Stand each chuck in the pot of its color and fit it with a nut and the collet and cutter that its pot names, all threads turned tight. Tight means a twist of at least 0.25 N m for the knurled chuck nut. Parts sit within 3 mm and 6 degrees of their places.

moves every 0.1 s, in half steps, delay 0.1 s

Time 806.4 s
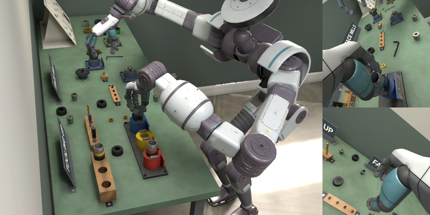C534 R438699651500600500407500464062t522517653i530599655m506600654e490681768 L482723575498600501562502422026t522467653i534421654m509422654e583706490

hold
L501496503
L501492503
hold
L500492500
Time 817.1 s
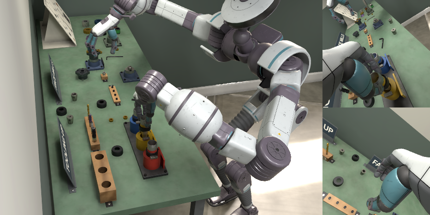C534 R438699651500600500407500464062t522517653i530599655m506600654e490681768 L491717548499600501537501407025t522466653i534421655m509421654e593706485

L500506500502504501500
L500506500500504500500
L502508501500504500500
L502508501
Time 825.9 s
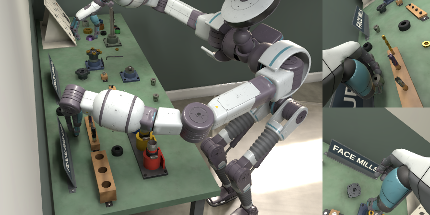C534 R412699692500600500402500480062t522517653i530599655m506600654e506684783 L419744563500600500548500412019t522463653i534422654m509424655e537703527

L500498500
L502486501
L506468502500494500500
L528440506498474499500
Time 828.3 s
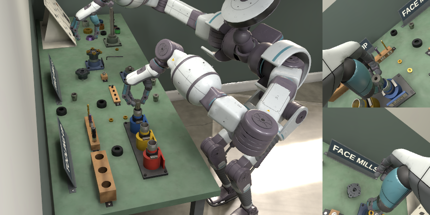C534 R413699692500600500402500480062t522517653i530599655m506600654e506684783 L482712574500600500599500514018t522462653i534423655m509424655e579683490

L500500500
hold
hold
hold
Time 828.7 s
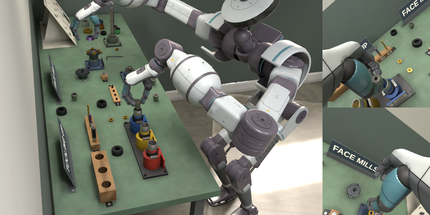C534 R412699692500600500402500480062t522517653i530599655m506600654e506684783 L482712574500600500599500514018t522462653i534423655m509424655e579683490

L502508501
L502516501
L502524501
L502526501
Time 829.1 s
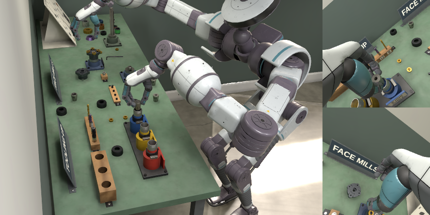C534 R412699692500600500402500480062t522517653i530599655m506600654e506684783 L482714574500600500599500514018t522462653i534423655m509424655e579684490

L502524501
L500516500
hold
hold
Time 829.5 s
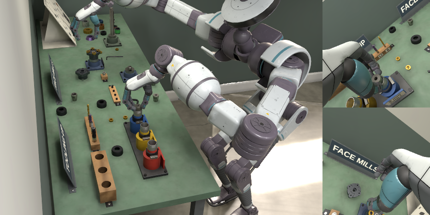C534 R412699692500600500402500480062t522517653i530599655m506600654e506684783 L482718574500600500599500514018t522462653i534423655m509425654e580687489

hold
hold
R492498512500502500500 Lt500489497i499505498m500505498
R481494529 Lt500496499i500502499m500502499
R466494554500504500500 L500500500t500501500i500499500m500499500
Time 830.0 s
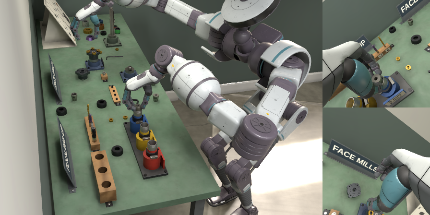C534 R412699693500600500402500480062t522517653i530599655m506600654e506684783 L482718574500600500599500514018t522462653i534423655m509425654e580687489

R456496571500506500500 L500496500
R452500576500508500500 L500478500i500499500m500499500e500482500
R456502569500508500500 L499462508t500500499i500499500m500499500e492470504
R467504552 L505462544t500503500i500496500m500495500
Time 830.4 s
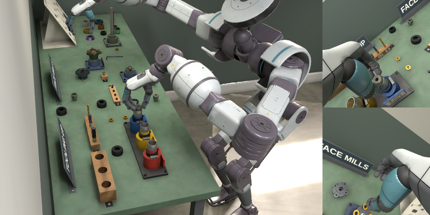C534 R404698706500600500401500484062t522517653i530599655m506600654e508684784 L483717574500600500599500514021t522464653i534422655m509423654e580686489

R480506533499504502500 L512478585t500507500i500493500m500492500
R490506516 L517496612498498499500t499509500i500490500m500489500
L519512619t499508500i500491500m500491500e413486558
L519520621500498500500e413488565
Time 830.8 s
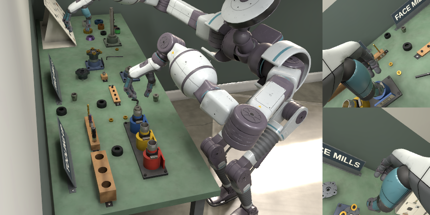C534 R399699714500600499401500488062t522517653i530599655m506600654e510684785 L485712593500600500599500515037t521471653i534414654m509414654e564680499

L519522619e416490570
L519522619500498500500
L519522621
L519522621500498500500e419478592
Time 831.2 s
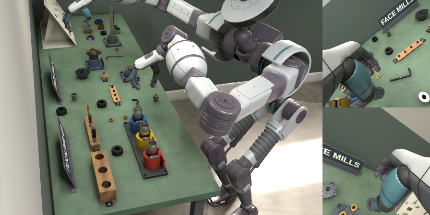C534 R399699714500600500401500487062t522517653i530599655m506600654e510683785 L489716615500600500599500517044t521474653i534410654m509410654e551679510

L517522619e429450592
R500498500 L517522619500498500500e432456603
L519524619e435474606
Re503496499 L517526619502498501500e447438613
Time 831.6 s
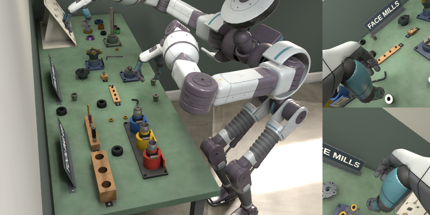C534 R399699714500600500401500487062t522517653i530599655m506600654e509684785 L492721640501600499598500518044t521474653i534410654m509410654e534672531

L517536612e460420618
L516544599499498502500e464452608
L514554581e465506587
L506550549502500501500
